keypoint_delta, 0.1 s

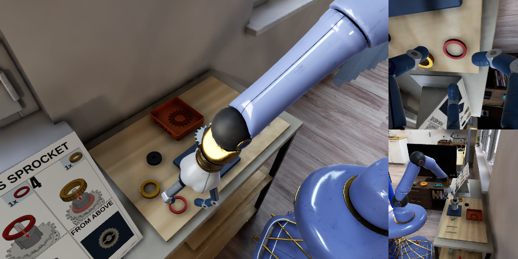R -11 564 294, -34 94 0, 9 3 -100, 64, tips 0 -47 146, 32 18 138, -32 18 138. Camera 635, 2 75 66, 100 -2 0

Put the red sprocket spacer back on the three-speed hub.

R500507499502501492497499508t500510493i499500498m501500498
